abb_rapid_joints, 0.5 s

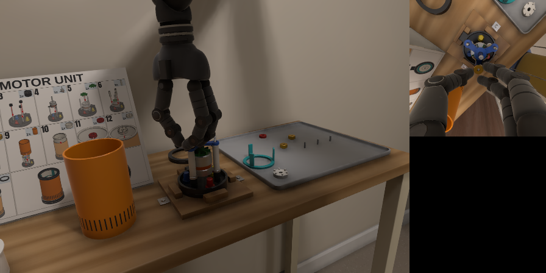R joints 96 19 -118 122 -65 -9 -5, 542 -13 135, -1 -1 -100, -97 -26 1, 12, tips 0 -20 176, 15 20 178, -15 9 174. Torso joints 900. Base. Camera 163 308 307, 68 -66 -32, -71 -70 -7
MoveAbsJ [95.5,18.9,-118.1,122.4,-65.3,-9.0,-4.7], vmax, fine, tool0;
g_MoveTo 12.0;
Set_thumb [0.0,-19.7,175.6];
Set_index [15.2,20.3,178.3];
Set_middle [-15.2,9.3,174.2];
Set_torso [899.6];
Set_base [0.0,0.0,0.0];

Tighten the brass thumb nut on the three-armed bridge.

MoveAbsJ [96.5,18.5,-119.5,122.8,-63.9,-9.1,-23.4], vmax, fine, tool0;
g_MoveTo 1.7;
Set_thumb [0.0,-8.6,172.0];
Set_index [15.2,9.8,174.7];
Set_middle [-15.2,7.1,174.7];
Set_torso [900.7];
Set_base [0.1,0.0,0.0];
